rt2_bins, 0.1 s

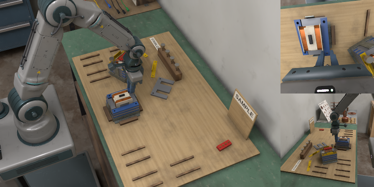R 468 36 89, -8 0 -100, 1 100 0, 18. Base. Camera 143 -849 1138, 25 61 -76, 92 -39 -1

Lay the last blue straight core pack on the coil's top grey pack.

0 128 128 128 128 128 128 255 128 128 128
